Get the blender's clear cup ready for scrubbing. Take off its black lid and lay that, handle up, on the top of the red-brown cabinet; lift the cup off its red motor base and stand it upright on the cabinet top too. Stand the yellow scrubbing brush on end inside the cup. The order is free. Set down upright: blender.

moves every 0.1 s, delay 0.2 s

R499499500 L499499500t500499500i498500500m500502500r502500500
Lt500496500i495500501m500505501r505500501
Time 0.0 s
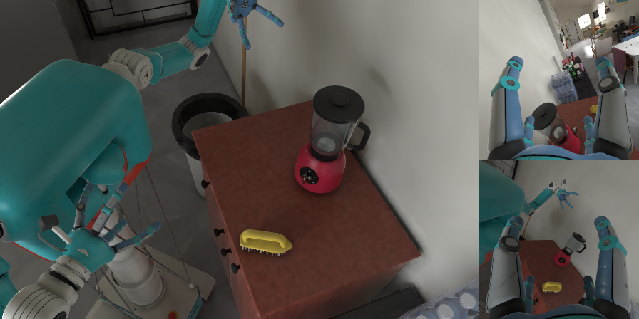C553 R445652338543507590587525457126t500427623i572500623m500572623r428500623e399715276 L512635463543508410417465457126t500573623i573500623m500427623r427500623e460697516

Lt500493502i492500502m500508502r519500505
Lt500492502i491500502m500509502r519500505
Lt500491501i491500501m500509501r519500503
Li493500501m500507501r520500502
Lt500494500i493500500m500507500r520500500
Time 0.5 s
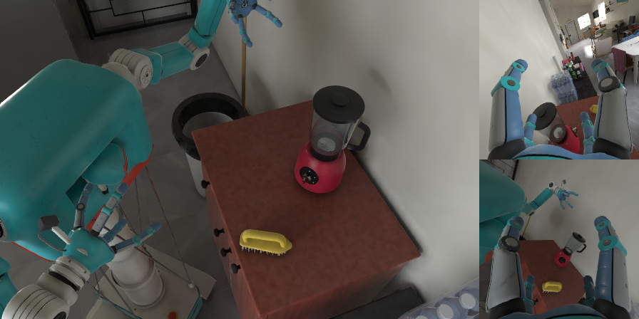C553 R445652338543507590587525457126t500427623i572500623m500572623r428500623e399715276 L512635463543508410417465457116t500565625i564500625m500436625r444500627e460697516

Lt500492500i493500500m500507500r519500499
Lt500491499i494500499m500506499r519500497
Lt500491499i494500499m500506499r519500496
Lt500492499i494500499m500506499r518500495
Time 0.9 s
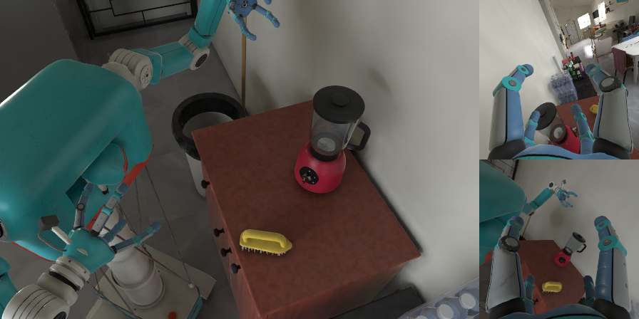C553 R445652338543507590587525457126t500427623i572500623m500572623r428500623e399715276 L512635463543508410417465457098t500556625i555500625m500445625r466500628e460697516

Lt500495499i494500499m500506499r518500494
Li495500499m500505499r517500492
Lr516500491
Lr515500490
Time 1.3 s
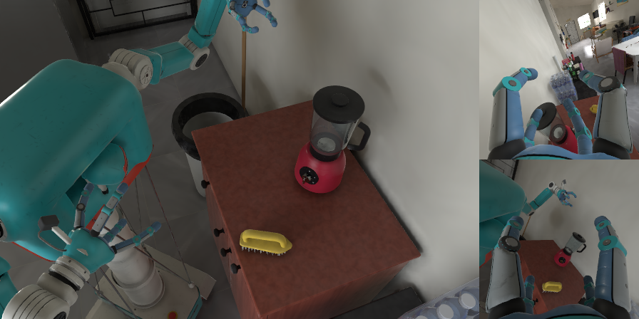C553 R445652338543507590587525457126t500427623i572500623m500572623r428500623e399715276 L512635463543508410417465457081t500546624i548500624m500452624r487500622e460697516

Lr514500489
L499498501r513500488
Lr512500488
Lr511500487
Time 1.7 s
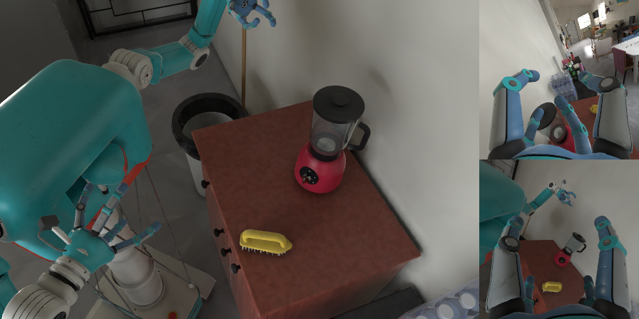C553 R445652338543507590587525457126t500427623i572500623m500572623r428500623e399715276 L512635463543508410417465457079t500546623i546500623m500454623r505500610e460697516

L499498500r508500488
Lr505500491
Lr502500492
L500499500503498502500r501500493
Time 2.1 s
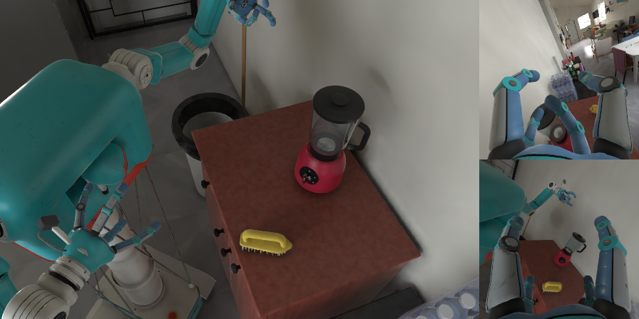C553 R445652338543507590587525457126t500427623i572500623m500572623r428500623e399715276 L512635463543508410417465457079t500546623i546500623m500454623r517500596e460697516

L501500499506495503500r501500494
L502501497508493505500r500500494
L506501494510491507500r500500494
L511502491511490507500r499500494
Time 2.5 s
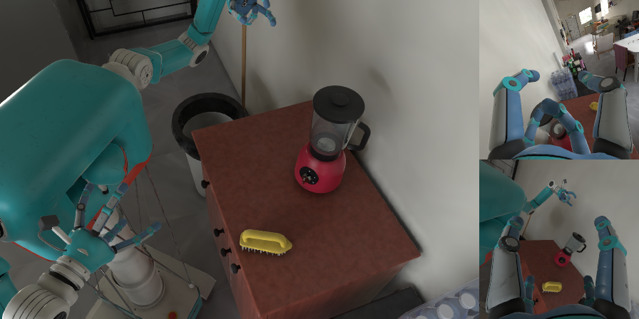C553 R445652338543507590587525457126t500427623i572500623m500572623r428500623e399715276 L512636463547515413420465451079t500546623i546500623m500454623r518500588e458692519

L515503489512489507500r499500494
L521505486512489508500
L526507483512490508500
L532509481511490507500
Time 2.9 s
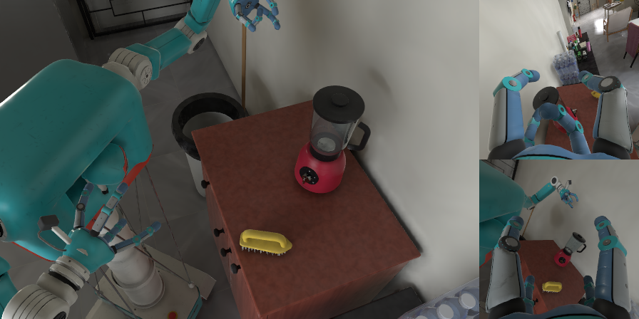C553 R445652338543507590587525457126t500427623i572500623m500572623r428500623e399715276 L518638459557535425433467434079t500546623i546500623m500454623r518500580e459678523

L536512479511489507500
L537516480512490507500
L536520482512490507500
L533523487511489507500
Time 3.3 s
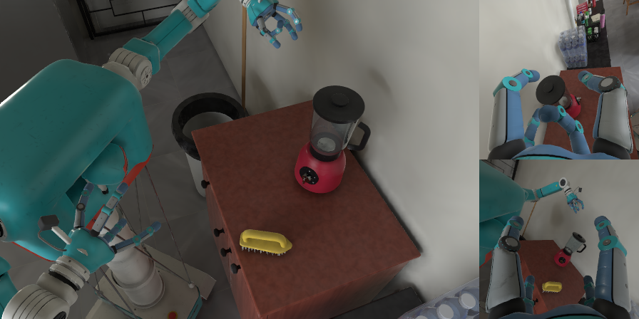C553 R445652338543507590587525457126t500427623i572500623m500572623r428500623e399715276 L533644450562554443448473419079t500546623i546500623m500454623r517500579e462656522

L530525492512489508500
L527526495512490508500e502436467
L526526495511490507500
L527524494511490507500
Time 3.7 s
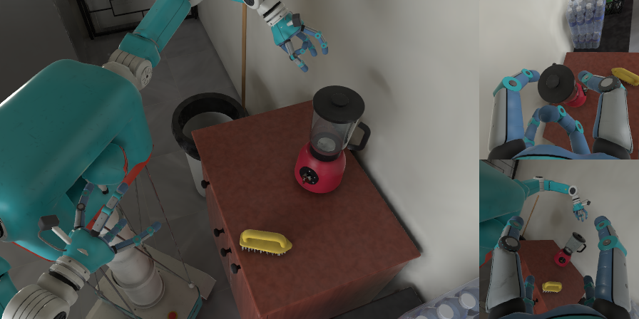C553 R445652338543507590587525457126t500427623i572500623m500572623r428500623e399715276 L548655446562570465465485407079t500546623i546500623m500454623r517500579e463628511

L526520494510491506500
L521515494507493505500
L514509496505496503500e514497476
L506503499
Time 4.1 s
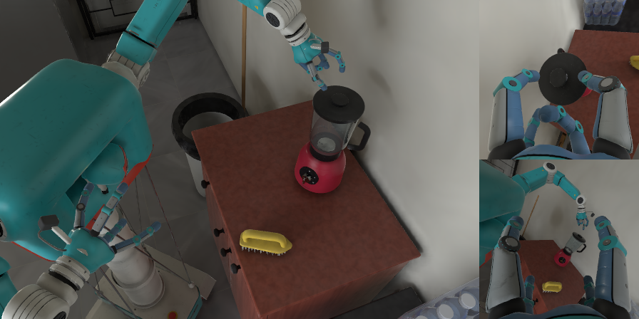C553 R445652337543507590587525457126t500427623i572500623m500572623r428500623e399715276 L559666444558581486480497402079t500546623i546500623m500454623r517500579e470613491

L501500501
R499498501
hold
L500501500
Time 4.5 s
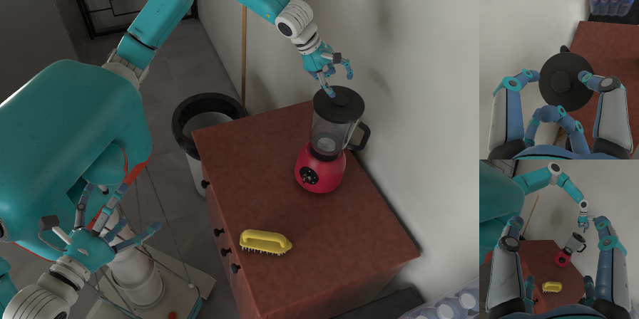C553 R445652338543507590587525457126t500427623i572500623m500572623r428500623e400715276 L562668443556582490482500402079t500546623i546500623m500454623r517500579e472614489

L505509502500499500500
L510518503e510508497
L513524501e514513497
L514525501
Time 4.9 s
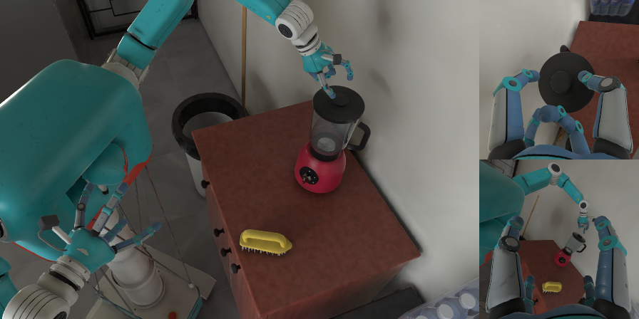C553 R445652338543507590587525457126t500427623i572500623m500572623r428500623e400715276 L564671444557582490483500401079t500546623i546500623m500454623r517500579e474616488

L512521500
L508515498
L504507499
hold
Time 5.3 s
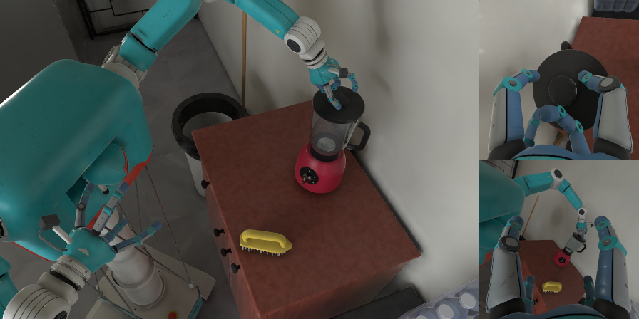C553 R445652338543507590587525457126t500427623i572500623m500572623r428500623e399715276 L570682444556582491483500401079t500546623i546500623m500454623r517500579e479619484

hold
hold
Lt500489500m500512500
Lt500484500m500511502
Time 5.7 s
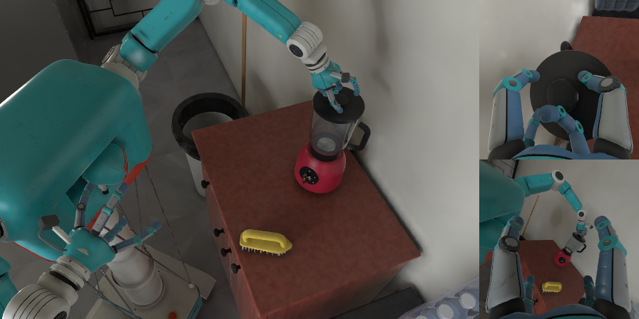C553 R445652338543507590587525457126t500427623i572500623m500572623r428500623e399715276 L570683444556582490483500401079t500546623i546500623m500454623r517500579e480620484

Lm500511502
Lm500511501
Lt500494499m500512500
Lt500493499m500513499
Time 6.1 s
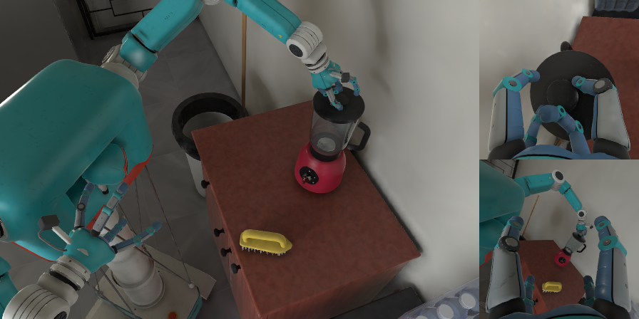C553 R445652338543507590587525457126t500427623i572500623m500572623r428500623e399715276 L570683444557582490483500401055t500532624i546500623m500464625r517500579e480619484

Lt500492498m500513498
Lt500491498m500514497
Lt500491497m500514497
Lt500490496
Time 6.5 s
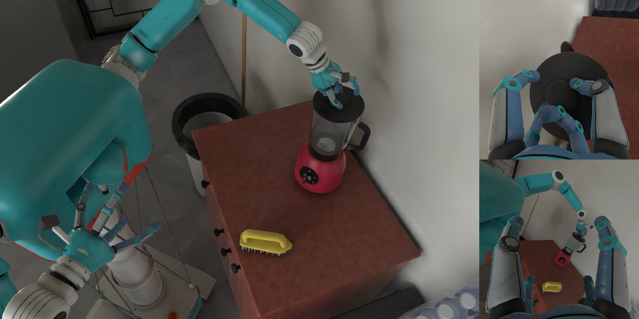C553 R445652338543507590587525457126t500427623i572500623m500572623r428500623e399715276 L570683444557582491483500401047t500531624i546500623m500470626r517500579e480619484

hold
hold
L499489500
L499479500
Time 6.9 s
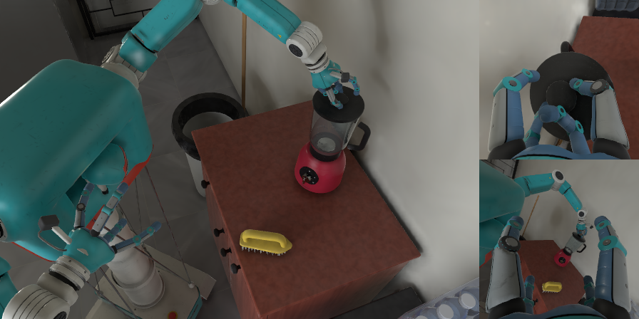C553 R445652338543507590587525457126t500427623i572500623m500572623r428500623e399715276 L570683444557582491483501401046t500530623i546500623m500470626r517500579e480619484

L499475501
L499477500
L499486500
hold
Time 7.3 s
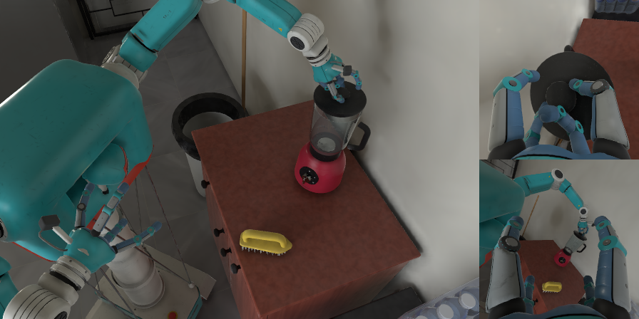C553 R445652338543507590587525457126t500427623i572500623m500572623r428500623e399715276 L570675444556582490483500401046t500529623i546500623m500470626r517500579e478618484

hold
hold
L491494507
L481489514
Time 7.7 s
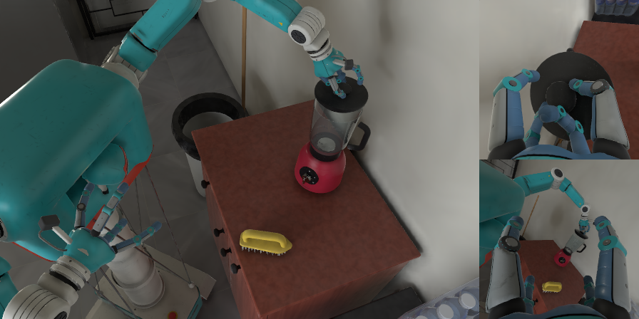C553 R445652338543507590587525457126t500427623i572500623m500572623r428500623e399715276 L570673444556582490483500401046t500529623i546500623m500470626r517500579e478617484

L471486522500499500500
L465487529500498500500
L462491533500496500500
L462496536500495500500
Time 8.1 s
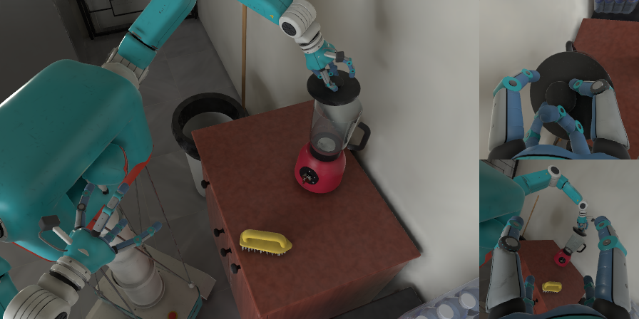C553 R445652338543507590587525457126t500427623i572500623m500572623r428500623e399715276 L561669451557582491484500401046t500529623i546500623m500470626r517500579e469619498

L464505537500493500500
L468515537500491501500e492573540
L475526534500490501500e491564526
L481536531501490501500
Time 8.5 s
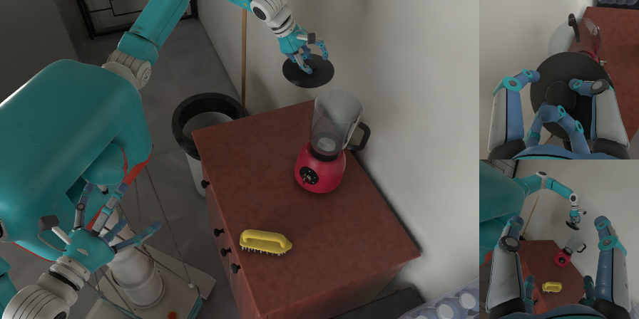C553 R445652338543507590587525457126t500427623i572500623m500572623r428500623e399715276 L545670466558581495492499400046t500529623i546500623m500470626r517500579e462644519

L488543524501490500500
L494547519501491500500
L498549514500492501500
L501550510500492500500
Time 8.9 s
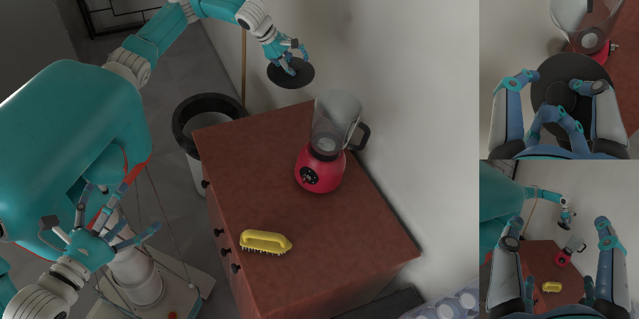C553 R445652338543507590587525457126t500427623i572500623m500572623r428500623e400715276 L538687478558582504507500400046t500529623i546500623m500470626r517500579e457663525

L503550506500493500500
L504550504500494500500
L505550503500493500500
L504551502500493500500
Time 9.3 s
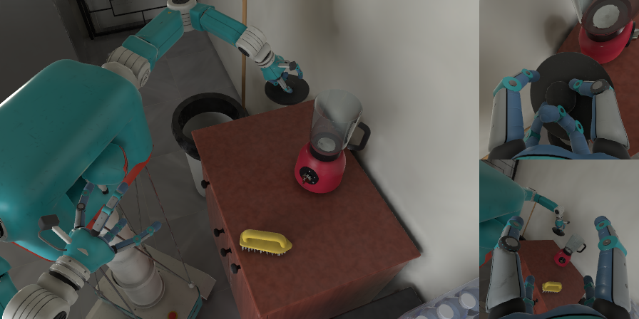C553 R445652338543507590587525457126t500427623i572500623m500572623r428500623e400715276 L539710482556582510518500402046t500529623i546500623m500470626r517500579e456668526

L504551502500494500500
L504550501500494500500
L503550500500494500500
L502550499500494500500
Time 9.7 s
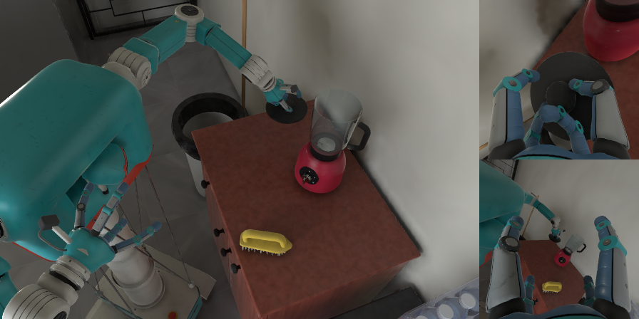C553 R445652338543507590587525457126t500427623i572500623m500572623r428500623e399715276 L542733483555582516528500404046t500529623i546500623m500470626r517500579e459681522

L501550499500494499500
L501547500499495499500
L500539500500496500500
L499529500500497500500
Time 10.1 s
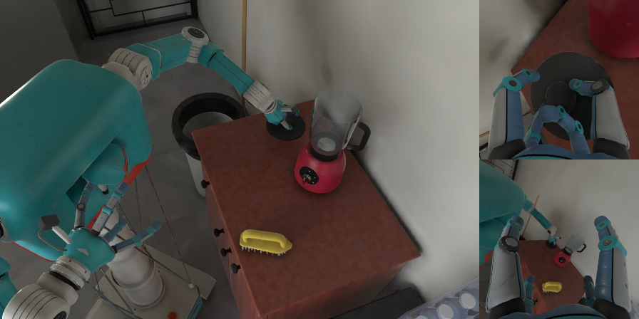C553 R445652338543507590587525457126t500427623i572500623m500572623r428500623e400715276 L543756483553582521537500407046t500529623i546500623m500470626r517500579e460697516

L499519500
L499512500
L499505500e498507497
Lt500500501
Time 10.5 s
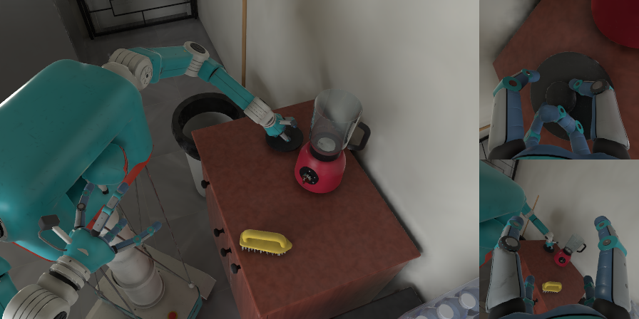C553 R445652338543507590587525457126t500427623i572500623m500572623r428500623e400715276 L543768483553582523540500408046t500530623i546500623m500470626r517500579e460703513

L499503501
hold
Lt500509500m500493501
Lt500522498m500484501
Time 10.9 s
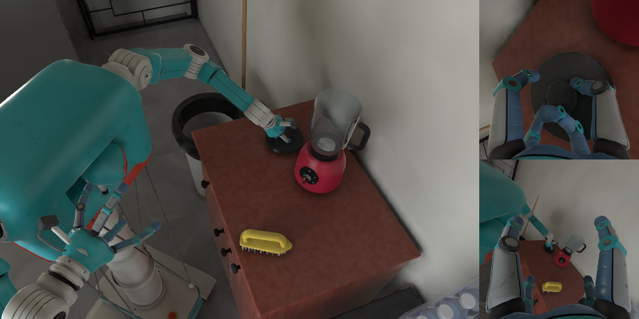C553 R445652338543507590587525457126t500427623i572500623m500572623r428500623e400715276 L543768483553581524540501408047t500533624i546500623m500472626r517500579e459704512

Lt500522497m500482502
Lt500514498m500481502
Lt500501500m500481501
Lt500495501m500481500
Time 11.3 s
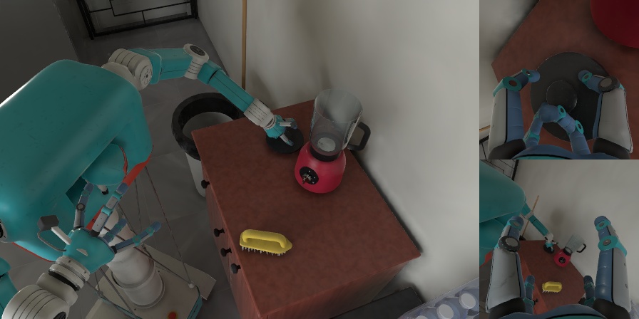C553 R445652337543507590587525457126t500427623i572500623m500572623r428500623e400715276 L543768483553581523539500408074t500553623i546500623m500466626r517500579e459704512

Lt500494501m500482499
L498504502m500483498
Lm500488498
Lm500496499
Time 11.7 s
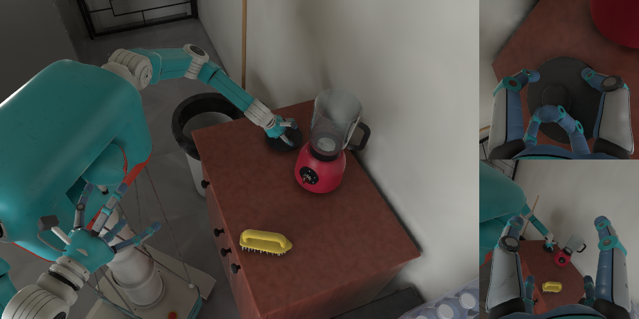C553 R445652338543507590587525457126t500427623i572500623m500572623r428500623e400715276 L543768483553581523540501408085t500550623i546500623m500451626r517500579e459704512

Lm500507500
Lm500510501
hold
hold
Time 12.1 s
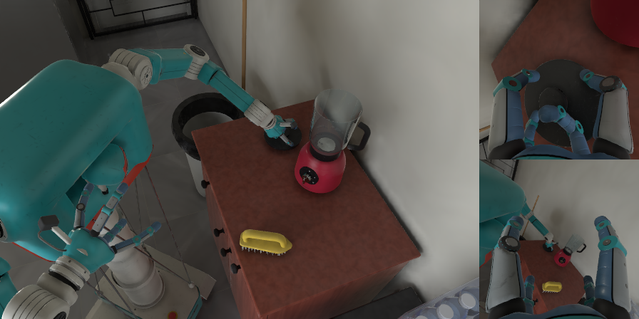C553 R445652338543507590587525457126t500427623i572500623m500572623r428500623e400715276 L543769483553581524540501408090t500549623i546500623m500446625r517500579e459705512

hold
hold
Lm500506500
L498500500t500495500i495500500m500497498r488500522
L496492499t500488500i488500500m500504498r449500544
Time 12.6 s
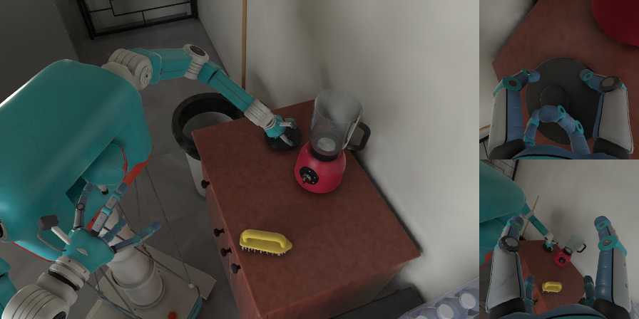C553 R445652338543507590587525457126t500427623i572500623m500572623r428500623e400715276 L543769483553581524540501408087t500549623i546500623m500449625r517500579e459704512

L493480498498500500500t500488500m500506498r449500540
L491465496496501500500t500495500i495500500m500509499
L489457493494501500500t500495500i496500500m500511500
L490453490493501500500t500499499i498500499m500505500r494500501
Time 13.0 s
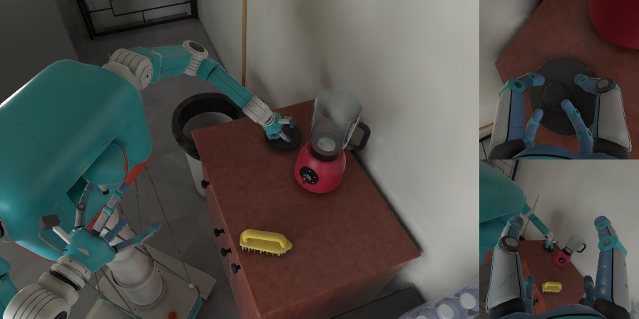C553 R445652338543507590587525457126t500427623i572500623m500572623r428500623e400715276 L540761482553582521539498408070t500538623i536500623m500454623r473500622e458699516

L492452487492501500500t500491498i488500497m500509499r509500498
L495453483491502500500t500498500i499500500m500504500r499500501
L498454479491502500500m500505500r497500501
L499455476492501501500
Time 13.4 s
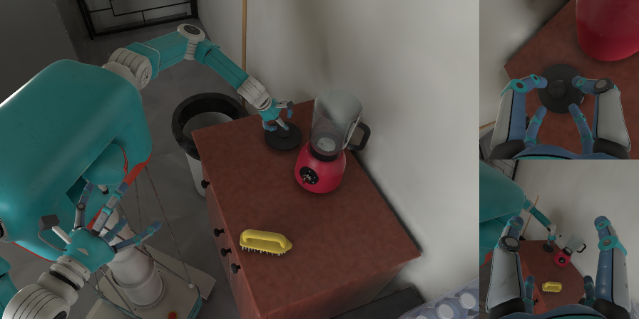C553 R445652338543507590587525457126t500427623i572500623m500572623r428500623e400715276 L537740476553584510537487408055t500532622i530500622m500463623r471500622e457688522

L499456475493501501500
L498456476494501500500t500501500
L496455478495501500500
L495454480496501500500e513486496
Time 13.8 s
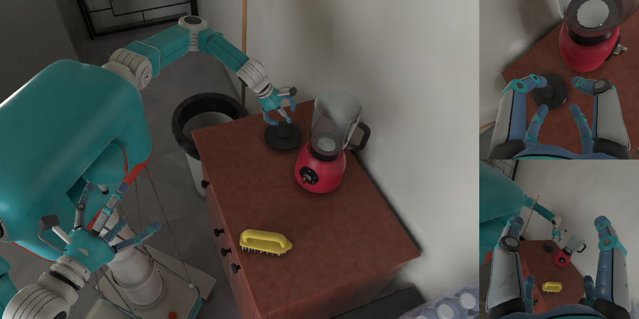C553 R445652338543507590587525457126t500427623i572500623m500572623r428500623e400715276 L537721465553585500536477410055t500534623i534500623m500465623r466500623e462681521

L495453482496501500500e513487495
L498452484496501500500
L502452486496501500500
L510454487495501500500
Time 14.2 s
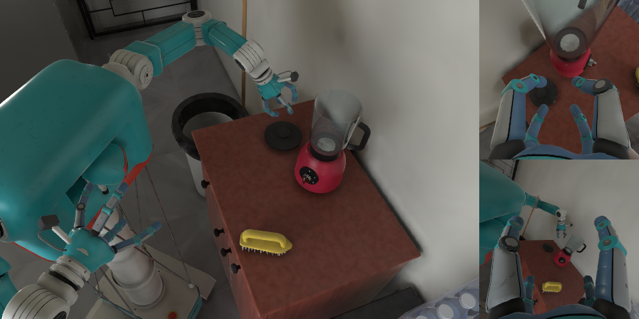C553 R445652338543507590587525457126t500427623i572500623m500572623r428500623e400715276 L535700456553585493535472411056t500535623i534500623m500465623r466500623e469674518

L518458487494501500500
L528468490495501500500
L533478492495501500500
L529488494496501500500
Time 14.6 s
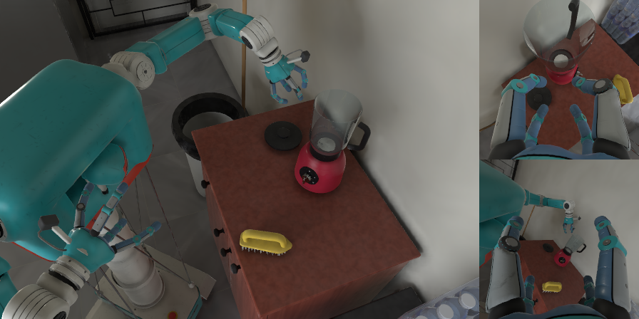C553 R445652338543507590587525457126t500427623i572500623m500572623r428500623e399715276 L543683451553584487534465413056t500535623i534500623m500465623r466500623e477667513

L520495497497500500500
L509498499
hold
hold
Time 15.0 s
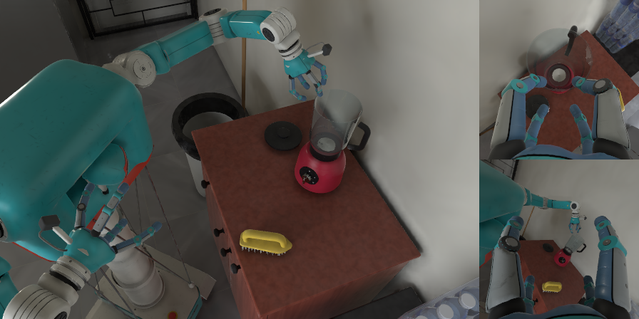C553 R445652338543507590587525457126t500427623i572500623m500572623r428500623e400715276 L552680449552584482534461414056t500535623i534500623m500465623r466500623e483667508

hold
L503508499
L507518498e501512498
L506523499e500516498
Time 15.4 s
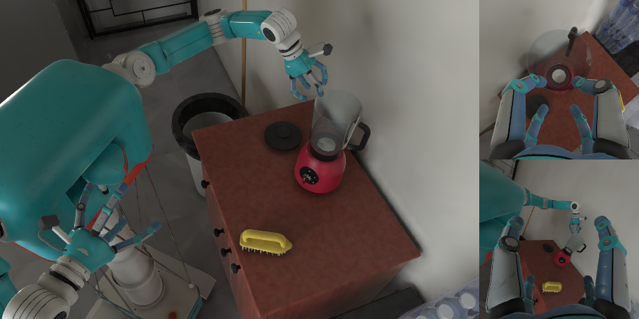C553 R445652338543507590587525457126t500427623i572500623m500572623r428500623e400715276 L553681448552584482533461414056t500535623i534500623m500465623r466500623e483668507

L503524500
L501521500
L499517500
L499509500
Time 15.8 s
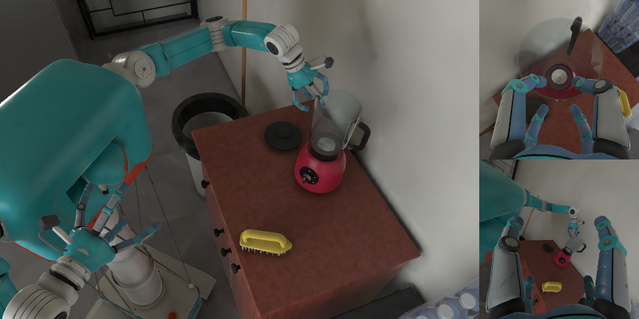C553 R445652338543507590587525457126t500427623i572500623m500572623r428500623e399715276 L555692448552584482533461414056t500535623i534500623m500465623r466500623e482674507

hold
hold
hold
Lt500484501i492500502m500508502r508500502
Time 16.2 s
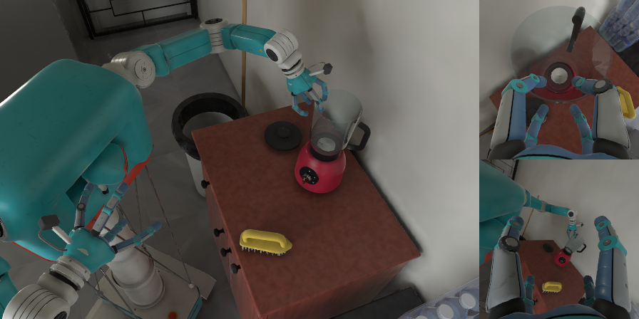C553 R445652338543507590587525457126t500427623i572500623m500572623r428500623e399715276 L555695448552584482533461414056t500535623i534500623m500465623r466500623e482675508

Li490500500m500510500r510500500
Lt500481498i486500497m500514497r515500497
Lt500478493i484500495m500516495r516500495
Lt500478491i485500495m500514496r515500495
